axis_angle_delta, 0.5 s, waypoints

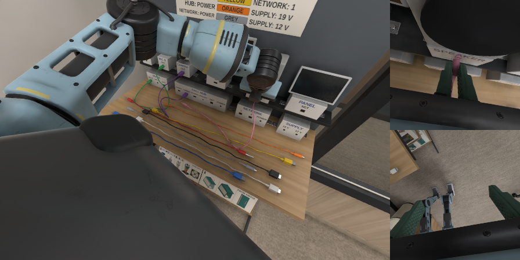R 434 -276 306, 0 0 -100, 0 -100 0, 110. L 673 218 140, 56 14 -82, 24 -97 0, 11. Base. Head 44 50. Camera 175 54 511, 46 45 -77, 70 -71 0

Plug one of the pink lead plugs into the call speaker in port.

right position: -0.1 0.0 0.0
left position: -0.3 -0.1 0.1; rotation: -0.72 0.69 -0.02 0.5; gripper: 2.1
base: -0.1 0.0 0.0
head: -0.1 0.0
